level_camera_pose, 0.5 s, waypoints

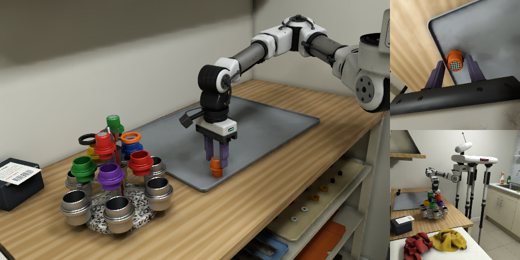R 34 486 874, 0 100 0, -63 0 78, 45. Base. Camera 541, -2 41 91, 100 5 0
R508621469500600500437500578045 B500500500

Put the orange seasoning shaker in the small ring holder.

R508623469500600500437500578019
